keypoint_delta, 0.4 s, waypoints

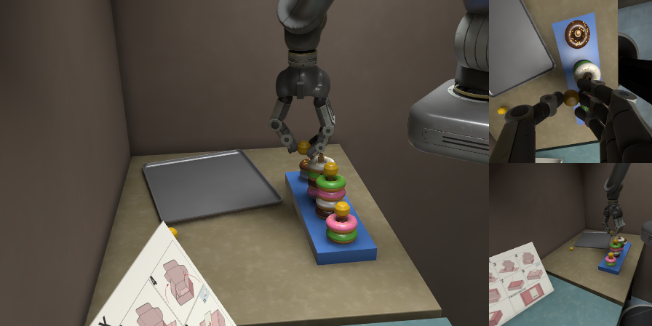R 113 459 1131, 1 100 -1, 98 -2 -17, 25, tips 0 -24 175, 30 20 177, 0 24 178, -30 20 177. Camera 629, -1 40 91, 100 3 0

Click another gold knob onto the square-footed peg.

R541491524517501498488501503t500504499i500501500m500492498r500501500
